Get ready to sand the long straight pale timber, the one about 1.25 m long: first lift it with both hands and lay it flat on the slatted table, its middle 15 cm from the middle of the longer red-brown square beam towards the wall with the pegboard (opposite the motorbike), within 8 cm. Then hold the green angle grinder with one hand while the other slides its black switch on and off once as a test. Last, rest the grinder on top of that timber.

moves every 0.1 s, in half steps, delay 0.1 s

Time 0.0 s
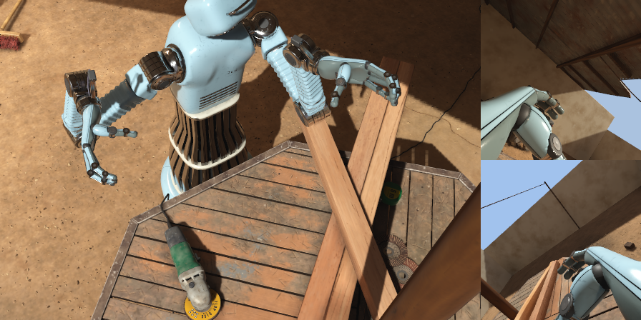C557 R430762422594524474471512405108t516523626i525655627m507655627r489656622l472656603e379818485 L576718433490510401406531512108t516477626i525345627m507345627r489344622l472344603e563799492

hold
E490495
E465483
E432467
E406454
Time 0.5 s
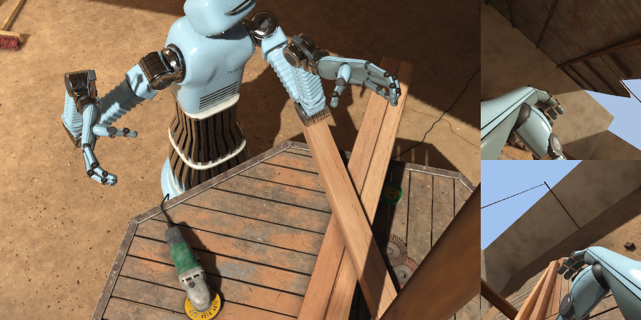C557 R430762422594524474471512405108t516523626i525655627m507655627r489656622l472656603e379818485 L576718433490510401406531512108t516477626i525345627m507345627r489344622l472344603e563799492

E397449
E409455
E438470
hold
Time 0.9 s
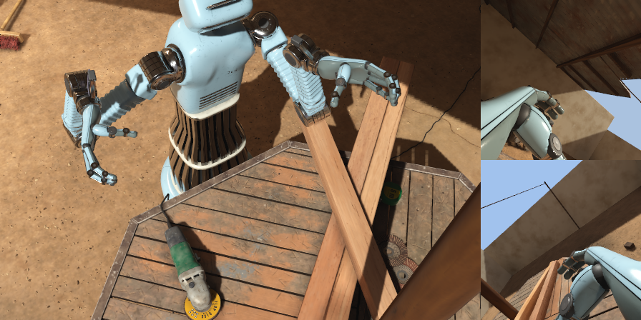C557 R430762422594524474471512405108t516523626i525655627m507655627r489656622l472656603e379818485 L576718433490510401406531513108t516477626i525345627m507345627r489344622l472344603e563799492

hold
hold
hold
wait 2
R507498498503498499500t500503500i500496500m500497500r500497500l500498502 L502498501499500497500t500497500i500504500m500503500r500503500l500502502
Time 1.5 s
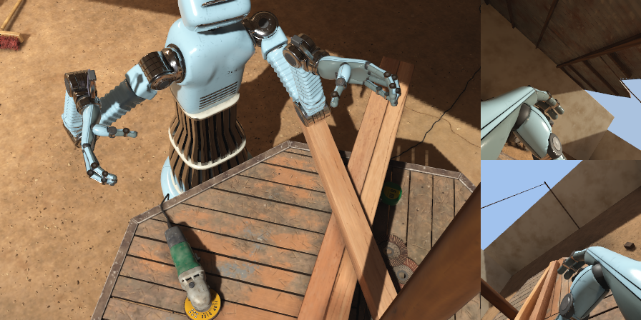C557 R430762422594524474471512405108t516523626i525655627m507655627r489656622l472656603e379818485 L576718433490510401406531513108t516477626i525345627m507345627r489344622l472344603e563799492

R514496497506494496500t500505500i500495500m500495500r500495500l500497502 L504496499500502494500t500495500i500505500m500505500r500505500l500503502
R524496492510488489500t500505500i500495500m500495500r500495500l500497502 L507496498500504489500t500495500i500505500m500505500r500505500l500503502
R533494486514484484500t500501500i500499500m500499500r500496500l500498501 L508494496498506487500t500498500i500501500m500501500r500504500l500502501
R540494483518482481500t500507501i500494501m500497500 L508492495498508482500t500493501i500506501m500503500
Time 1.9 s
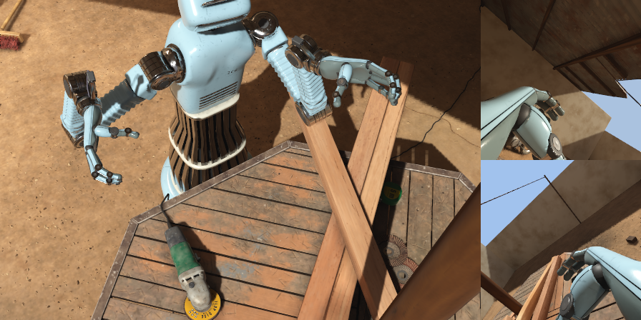C557 R433761421596521480476517405106t516527626i525650627m507651627r489651622l472653605e379817483 L577717433489511401408536514107t516473626i525350627m506349627r489349622l472348606e564800494

R543494482520482480500t500503501i500498501m500499501 L510494495498510476500t500497501i500502501m500501501
R545496482523484479500t500507501i500495502m500497501 L508498495498512476500t500493501i500505502m500504501
R543498482525486477500t500498499i500502499m500499500 L507498494498514476500t500502499i500498499m500501500
R541500481527486478500m500500499 L504500495501514475500m500500499
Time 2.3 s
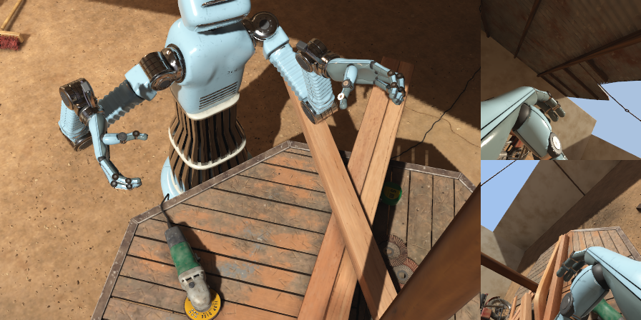C557 R442759418600507495493535406099t516532627i525646629m506649628r489649622l472652606e380813478 L578716431484512402416550520099t516468627i525354629m506352628r489351622l472348606e570803499

R538500482525488477500 L501504496501514475500
R538502482525490477500 L497508497500516477500
R538504482527490478500 L495510496502516477500
R537504481530492477500 L496512499502516477500
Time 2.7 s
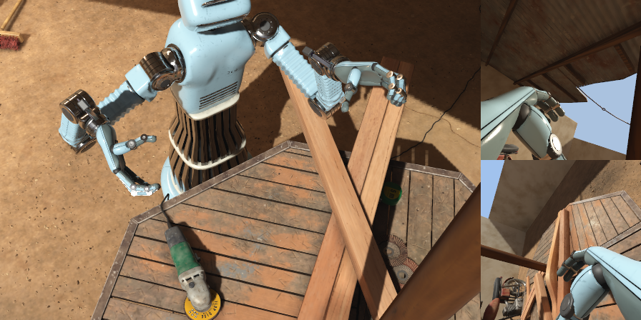C557 R451759414599490505510553415102t516530626i525648627m506649627r489649622l472652606e382810473 L578717430476516404430565529102t516470626i525352627m506352627r489351622l472348606e577806507

R534504483528494476500 L496514501502516477500
R536504483527494478500 L493516502502516477500
R534504483527494478500 L491518501503516475500e540494555
R534504483528494476500 L492518504503516475500e543490558
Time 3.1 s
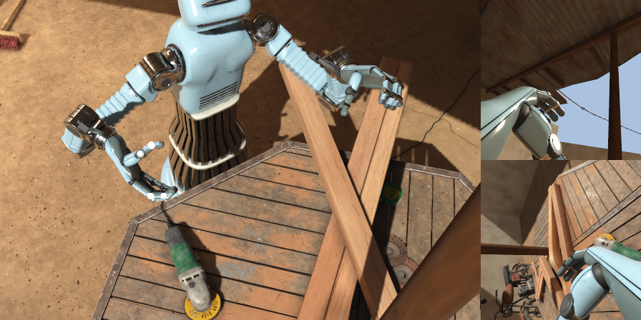C557 R459759410595471507525567430102t516530626i525648627m506649627r489649622l472652606e384810469 L576721430468523408446576538102t516470626i525352627m506352627r489351622l472348606e585808516

R535506485530494477500 L495520509503514475500e540486559
R535506485529496479500 L495522509503514475500
R535504487527496478500 L494522511503514475500
R535504487528496476500 L493524512503514475500
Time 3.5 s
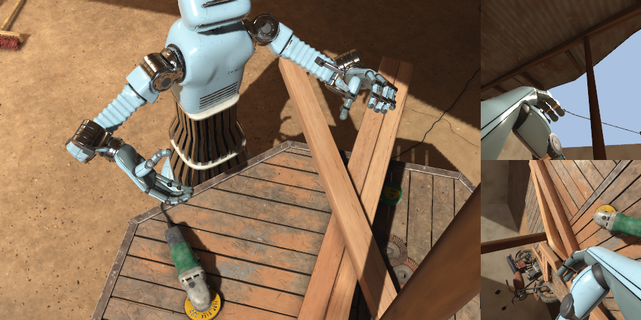C557 R467759406588453503541575447102t516530626i525648627m506649627r489649622l472652606e388811465 L574725431464532412466583544102t516470626i525352627m506352627r489351622l472348606e593804529

R535504487528496476500 L493524512503514475500
R535502492528496476500 L493526514503514475500
R534500493527496478500 L494528517504514476500
R529500496523496483500 L496524516505512481500e522414574
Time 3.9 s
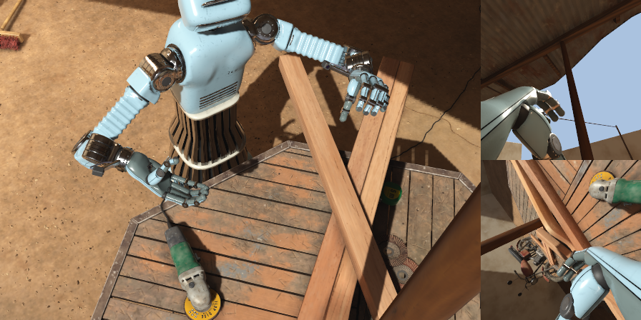C557 R474759403578438494556575465102t516530626i525648627m506649627r489649622l472652606e392814462 L573731434462540417488587548102t516470626i525352627m506352627r489351622l472348606e601795544

R522500497518496485500 L502516511503508486500e508452541
R520500497516498487500 L502514507502506488500e499510504
R522500497516498487500 L498518510503508486500e492556480
R530498498521496482500 L498526516503512480500e489566472
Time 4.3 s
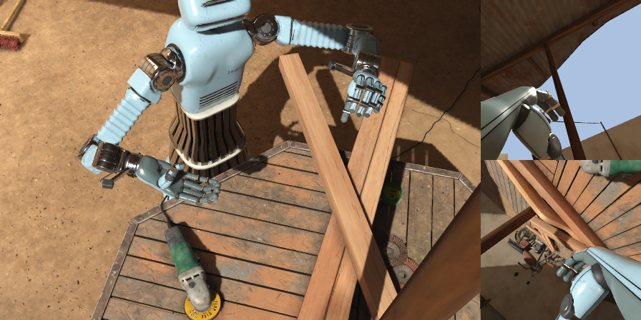C557 R480759401570430486566571478102t516530626i525648627m506649627r489649622l472652606e396816461 L573736436462546420502587550102t516470626i525352627m506352627r489351622l472348606e604786554

R539498499527494478500 L499532521504514476500e487556476
R540498500527494478500 L497534525504516476500e488540485
R540496500527494478500 L497536525504516476500e492528493
R540496500529494479500 L499536525504516476500e494520493
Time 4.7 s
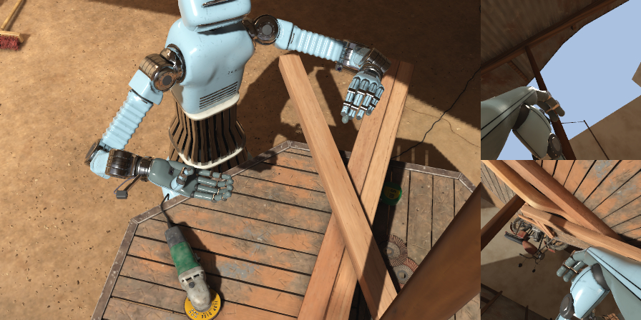C557 R487758400560424475578563493102t516530626i525648627m506649627r489649622l472652606e401820459 L572743441462555425521583551102t516470626i525352627m506352627r489351622l472348606e601798549

R542498501531494479500e529516491 L501538526504516476500
R542500502532496482500e527514491 L502538529506516477500
R544500503532496482500e522510491 L504538529506516477500
R544500501531494484500e521504490 L505538527504516476500
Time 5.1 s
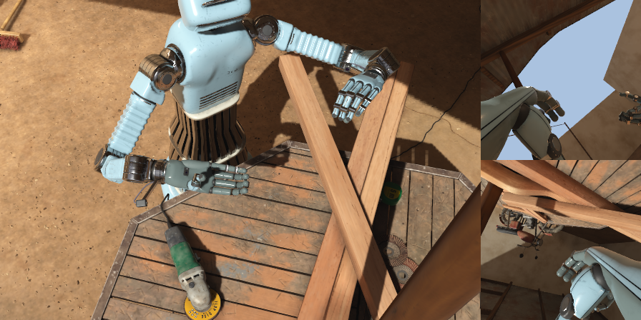C557 R496758399548423458587549510102t516529626i525648627m506649627r489649622l472652606e407823457 L572751447464564432541576550102t516470626i525352627m506352627r489351622l472348606e600801549

R544502501533494486500 L505540527504518476500
R544506501535494487500 L504540529506518477500
R548506503536494490500 L507540528506518479500
R550508503535494492500 L507540526506518479500
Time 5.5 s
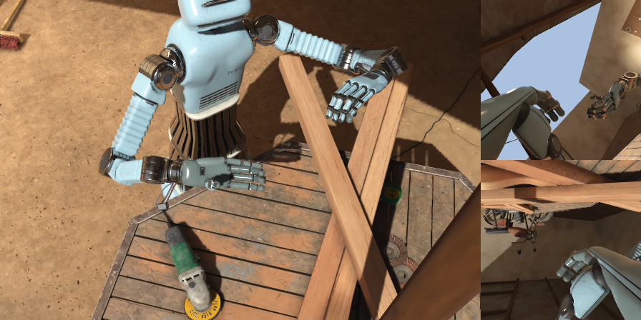C557 R506758399542430441591534524102t516529626i525648627m506649627r489649622l472652606e411824454 L574760454468571438560566545102t516470626i525352627m506352627r489351622l472348606e600802549

R552510504534494493500 L506540525506518479500
R552514502536494496500 L506540525506518479500
R554516503537494499500 L508540524504520478500
R556518503538492501500e538492478 L508540524504520478500
